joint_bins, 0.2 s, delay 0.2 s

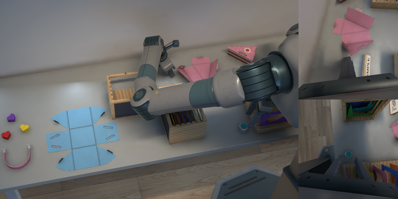R joints 49 5 -107 134 -144 100 62, 220 72 77, 8 17 -98, 90 -43 0, 54. L joints 40 40 -53 84 -108 73 -57, 610 238 22, 2 -37 -93, -100 -6 0, 0. Torso joints 825. Base. Camera -622 918 1658, 55 -26 -79, -41 -91 0

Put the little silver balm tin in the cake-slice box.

126 129 125 120 123 120 123 107 128 128 128 128 128 128 128 0 128 128 128 128
